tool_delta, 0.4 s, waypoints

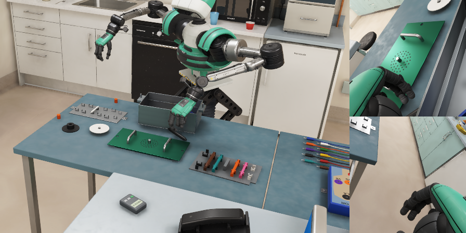R -351 778 2245, 1 100 0, -74 1 -67, 25, tips 15 27 125, 24 67 126, 6 66 125, -10 40 66, -21 39 60. L 64 852 1604, 2 100 4, 79 -4 61, 25, tips 15 -27 125, 24 -67 125, 7 -66 126, -10 -40 66, -22 -39 60. Base. Camera 1750, 3 45 89, 100 -6 0

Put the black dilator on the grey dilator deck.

R501499499500500500501t500500500i500501500m500500500r500500500l500500500 L503500500497497500499t500500500i500501501m500501500r500500500l500500500 B500500500
